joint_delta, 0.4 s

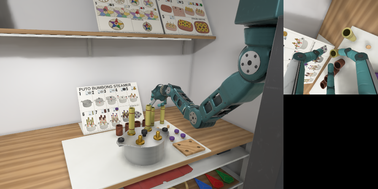R joints -16 37 70 16 -27 165, 739 217 173, 59 25 -77, -70 -31 -64, 49, tips 0 -32 153, 29 17 152, -28 16 153. Torso joints 704. Base. Camera -419 351 573, 96 -4 -28, -4 -100 2

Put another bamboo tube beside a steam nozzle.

R497527405539566457499t500501500i500500500m500500500 B500500500
